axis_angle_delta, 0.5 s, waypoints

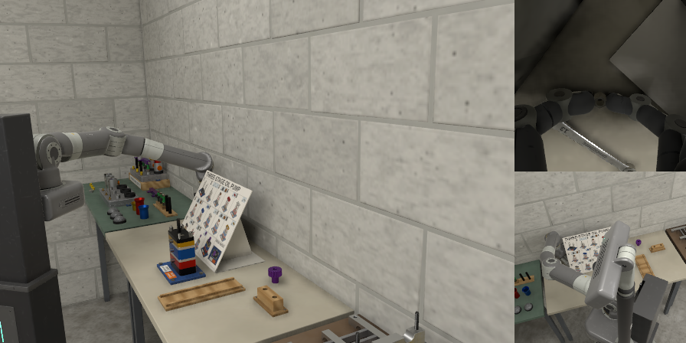R 682 -314 4, -5 -10 -99, -99 15 3, 11, tips 0 -18 158, 30 123 158, 0 16 160, -30 123 158. Base. Camera -1094 -1045 645, 94 27 -21, 27 -96 -3

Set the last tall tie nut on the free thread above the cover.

position: 0.0 0.0 -0.1; rotation: -0.05 1.00 -0.08 0.1; gripper: 0.0; thumb: 0.0 0.4 -0.3; index: 0.0 -1.0 0.8; middle: 0.0 -0.8 -0.5; ring: 0.0 -1.0 0.8
base: 0.0 0.0 0.0
